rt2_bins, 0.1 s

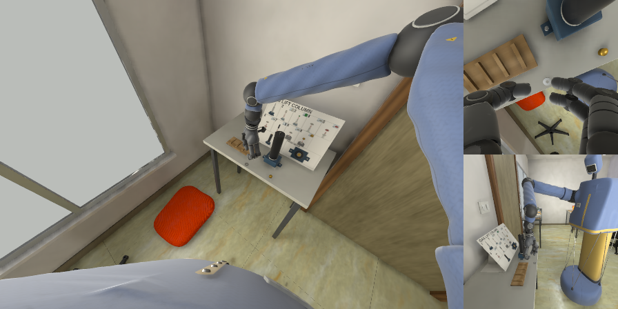R 732 109 76, 0 0 -100, -79 -62 0, 32, tips 0 -28 159, 15 27 160, -15 27 160. Base. Camera 133 21 722, 64 20 -74, 30 -95 0

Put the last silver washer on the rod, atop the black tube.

0 124 128 121 128 128 148 201 128 128 128 128 128 128 128 128 128 128 128 128
